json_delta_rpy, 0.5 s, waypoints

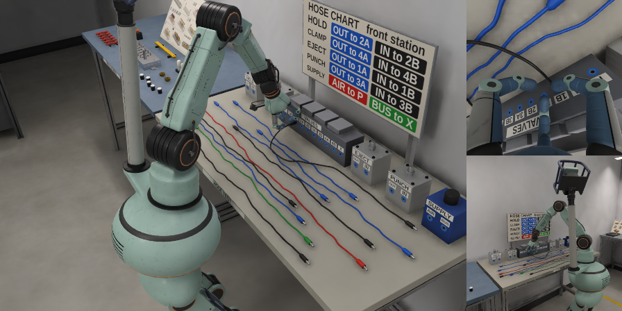R 498 202 63, 37 -1 -93, 83 45 32, 25, tips 0 -22 133, 18 10 133, -17 10 132. Base. Camera -385 -1133 1004, 36 75 -56, 88 -48 -7

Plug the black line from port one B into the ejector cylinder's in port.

{"arm": {"position": {"x": -5.7, "y": -106.7, "z": 18.5}, "rotation": {"roll": 0.7, "pitch": 1.0, "yaw": -4.1}, "grip": 0.17, "thumb": {"thumb_x": 0.0, "thumb_y": 2.0, "thumb_z": 0.0}, "index": {"index_x": 0.3, "index_y": 0.0, "index_z": -0.4}, "middle": {"middle_x": 0.1, "middle_y": 0.1, "middle_z": -0.4}}, "base": {"forward": 0.2, "left": 0.0, "turn_left": 0.0}}
